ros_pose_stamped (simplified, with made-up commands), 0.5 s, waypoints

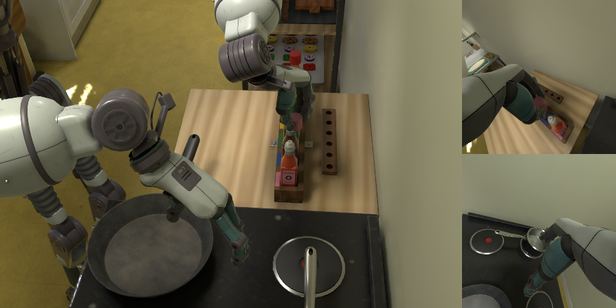R 805 -245 324, 0 0 -100, 100 0 0, 119, tips 21 -14 152, 30 130 154, 6 130 155. L 742 185 225, 12 -1 -99, -7 -100 0, 23, tips 22 -35 153, 34 -78 154, 9 -79 154. Base. Camera 1191 -673 1084, -42 56 -71, 83 55 -5
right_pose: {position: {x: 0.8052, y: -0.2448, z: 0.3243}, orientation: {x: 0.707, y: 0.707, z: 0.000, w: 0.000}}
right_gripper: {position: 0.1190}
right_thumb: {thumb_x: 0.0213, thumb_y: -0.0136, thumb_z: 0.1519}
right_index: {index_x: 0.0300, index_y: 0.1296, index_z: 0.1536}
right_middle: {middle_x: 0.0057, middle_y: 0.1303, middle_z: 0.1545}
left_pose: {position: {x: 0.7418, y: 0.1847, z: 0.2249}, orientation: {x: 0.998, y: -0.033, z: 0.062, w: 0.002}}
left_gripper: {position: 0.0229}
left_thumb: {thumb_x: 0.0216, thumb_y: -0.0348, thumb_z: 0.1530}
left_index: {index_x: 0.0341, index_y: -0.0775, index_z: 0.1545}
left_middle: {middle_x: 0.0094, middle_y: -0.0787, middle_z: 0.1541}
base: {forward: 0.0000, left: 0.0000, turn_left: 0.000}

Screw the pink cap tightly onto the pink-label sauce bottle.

right_pose: {position: {x: 0.8050, y: -0.2446, z: 0.3245}, orientation: {x: 0.707, y: 0.707, z: 0.000, w: 0.000}}
right_index: {index_x: 0.0300, index_y: 0.1295, index_z: 0.1536}
right_middle: {middle_x: 0.0057, middle_y: 0.1302, middle_z: 0.1545}
left_pose: {position: {x: 0.7481, y: 0.1490, z: 0.2103}, orientation: {x: 0.998, y: 0.031, z: 0.061, w: -0.003}}
left_gripper: {position: 0.0080}
left_thumb: {thumb_x: 0.0227, thumb_y: -0.0507, thumb_z: 0.1490}
left_index: {index_x: 0.0326, index_y: -0.0701, index_z: 0.1522}
left_middle: {middle_x: 0.0090, middle_y: -0.0709, middle_z: 0.1513}
base: {forward: 0.0002, left: 0.0000, turn_left: 0.000}
